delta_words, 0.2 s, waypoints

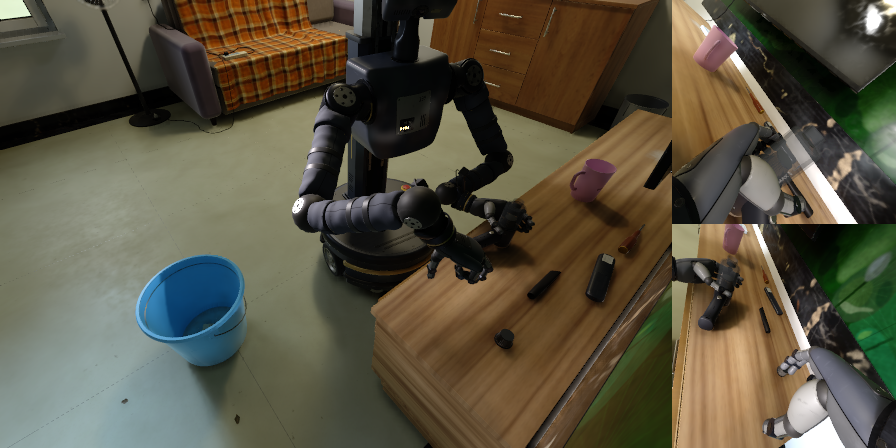R 238 554 433, 0 100 0, 100 0 -5, 75, tips 15 2 125, 24 92 125, 6 92 125, -10 40 66, -21 39 60. L 485 633 658, 23 5 -97, -97 3 -23, 78, tips 15 0 124, 21 -93 126, 4 -93 125, -13 -94 122, -27 -95 107. Base. Camera 1171, -1 68 73, 100 2 0

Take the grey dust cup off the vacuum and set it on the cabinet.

R right 65 up 26 away 66 close 1t500500499i500499501m500500500r500500499l500500499 L left 2 up 3 away 6 tipaway 5 cw 15 close 1t500500500i500500500m500500500r500500500l500500500 B500500500
